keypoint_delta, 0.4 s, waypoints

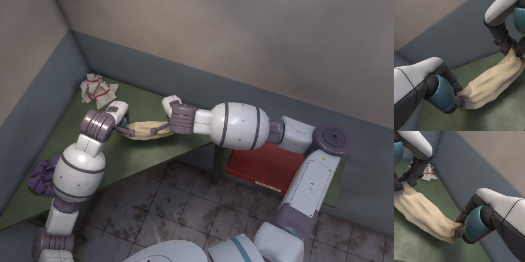R -93 1133 582, 0 100 1, -25 -1 97, 0, tips 18 45 153, 28 65 155, 6 54 151. L -275 1135 562, 0 100 0, -6 -1 -100, 0, tips 20 -43 153, 28 -64 155, 6 -60 152. Base. Camera 1286, 0 90 43, 100 0 0

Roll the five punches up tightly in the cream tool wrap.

R568491495500501500505501501t506526490i501478491m500498499 L568491515497501503502500503t505473490i500520491m501505497 B500500500
